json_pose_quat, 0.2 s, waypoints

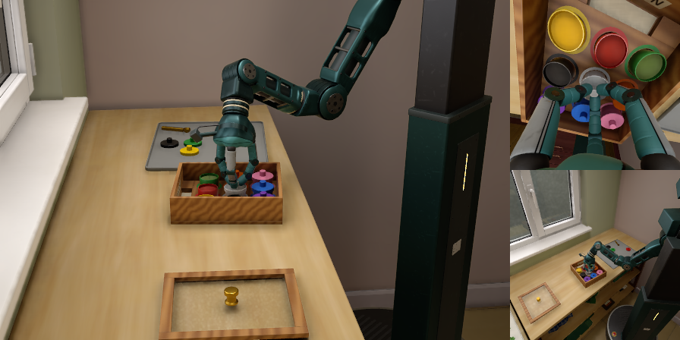R 167 480 60, -1 1 -100, 53 -85 -1, 8, tips 0 -13 151, 10 6 151, -11 6 151. Base. Camera -879 1620 710, 61 -70 -37, -76 -65 0
{"arm": {"position": [0.167, 0.480, 0.060], "rotation": [0.006, -0.962, -0.273, 0.002], "gripper": 0.008, "thumb": [0.000, -0.013, 0.151], "index": [0.010, 0.006, 0.151], "middle": [-0.011, 0.006, 0.151]}, "base": [0.000, 0.000, 0.000]}

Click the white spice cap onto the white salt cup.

{"arm": {"position": [0.167, 0.480, 0.081], "rotation": [0.001, -0.963, -0.269, -0.002], "gripper": 0.009, "thumb": [0.000, 0.007, 0.140], "index": [-0.014, -0.008, 0.133], "middle": [0.012, -0.010, 0.134]}, "base": [-0.001, 0.000, 0.000]}
